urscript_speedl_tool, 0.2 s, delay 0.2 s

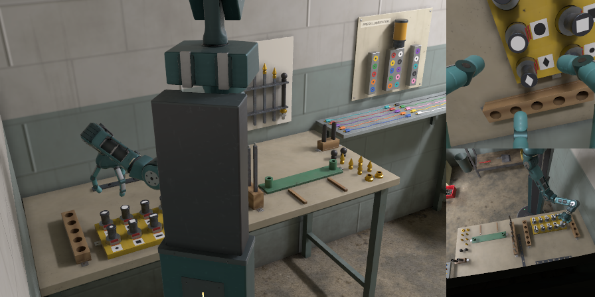R -419 822 1486, 1 100 -2, -34 -2 -94, 89, tips 0 -53 152, 46 27 153, -45 26 152. Base. Camera 990, -1 42 91, 100 3 0

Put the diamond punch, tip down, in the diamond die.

speedl(in_tool([0.022, -0.008, -0.022, 0.03, -0.01, -0.18]), a=5)
rq_move(100)
set_thumb([0.000, 0.000, 0.000])
set_index([0.000, 0.000, 0.000])
set_middle([0.000, 0.000, 0.000])
set_base([0.000, 0.000, 0.00])
